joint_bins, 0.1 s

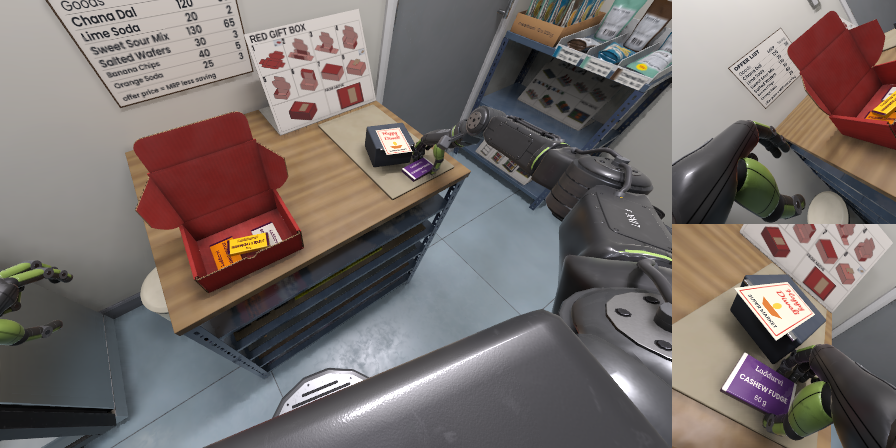R joints 61 55 -69 48 99 -42 -31, 593 -497 875, 1 1 -100, 98 20 1, 50, tips 17 16 126, 27 80 126, 3 82 125, -13 91 121, -27 91 108. L joints -51 61 43 136 55 -34 16, 382 344 1017, 41 -10 -91, -88 23 -42, 57, tips 15 -11 125, 23 -83 126, 6 -83 125, -10 -40 66, -21 -39 59. Torso joints 475. Base. Head -20 54. Camera 90 -25 1434, 55 -20 -81, -34 -94 0

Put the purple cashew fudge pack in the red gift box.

135 141 123 146 125 124 140 95 128 128 128 128 128 128 128 128 128 128 128 128 128 128 128 127 127 128 128 128 128 128 150 128 128 128 128 128 128 128 128 128 128 128 128 128 128 128 128 128 128 128 128 128
